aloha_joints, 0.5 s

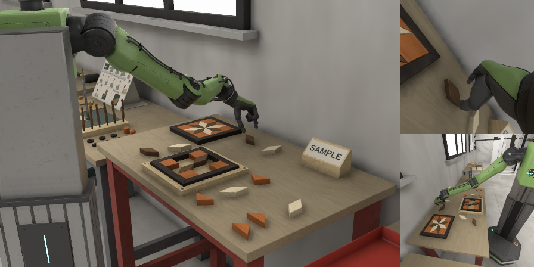R joints 22 45 54 -64 34, 445 -669 63, -32 -25 -91, 58 -82 2, 32, tips 15 14 124, 15 79 125, 6 43 74, -10 40 66. Torso joints 811. Base. Camera -1289 -376 683, 94 -5 -34, -7 -100 -4
[0.385, 0.780, 0.941, -1.126, 0.590, 0.34, 0.015, 0.014, 0.124, 0.015, 0.079, 0.125, 0.006, 0.043, 0.074, -0.010, 0.040, 0.066, 0.811, 0.000, 0.000, 0.000]

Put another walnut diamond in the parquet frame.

[0.397, 0.761, 0.870, -1.054, 0.589, 0.34, 0.015, 0.014, 0.124, 0.015, 0.080, 0.125, 0.006, 0.044, 0.074, -0.010, 0.040, 0.066, 0.812, 0.000, 0.000, 0.000]
